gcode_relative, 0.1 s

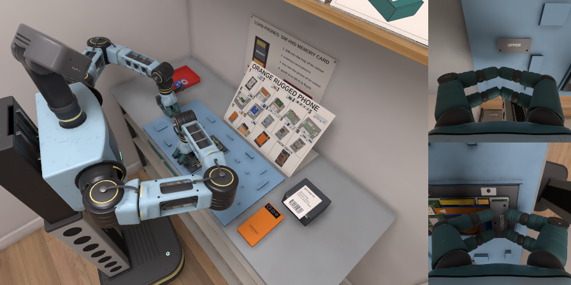R 362 3 34, 0 -1 -100, -98 -20 0, 14, tips 19 -15 109, 19 15 109, -19 15 109, -19 -15 109. L 368 245 72, 0 0 -100, 21 -98 0, 0, tips 19 5 108, 19 -8 108, -19 -6 108, -19 7 108. Base. Camera 175 -588 900, 28 56 -78, 90 -44 1

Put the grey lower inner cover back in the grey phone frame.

T1 G91 G1 X0.2 Y0.1 Z-0.7 A0.0 B0.0 C0.0 S0.0
